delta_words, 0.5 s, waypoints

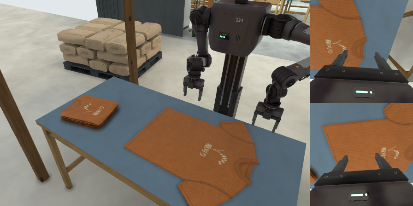R 215 702 1083, 0 100 0, 82 0 -57, 84. L 532 715 820, 0 100 0, 82 0 -57, 84. Base. Camera 962, -1 57 82, 100 1 0

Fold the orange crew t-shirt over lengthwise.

R left 9 up 5 near 4 tipnear 1 tipleft 2 close 14 L right 0 tipaway 0 close 14 B500500500
